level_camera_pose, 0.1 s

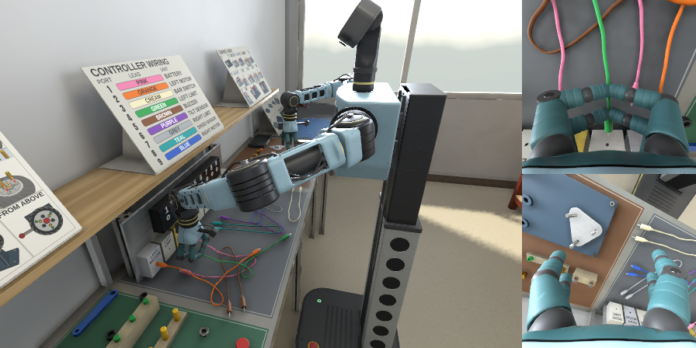R 117 482 1264, 0 100 0, 12 0 -99, 112, tips 19 -66 131, 19 66 131, -19 66 131, -19 -66 131. L -231 630 701, 1 100 0, -29 0 -96, 0, tips 19 5 108, 19 -5 108, -19 -7 109, -19 7 109. Base. Camera 660, -2 44 90, 100 4 0
R529621566500600500512500401112t500500500i500500500m500500500r500500500 L442657425501600500471500404000t500500500i500500500m500500500r500500500 B500500500

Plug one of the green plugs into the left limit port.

L439658427500600500471500404000t500491492i500512488m500514488r500485486
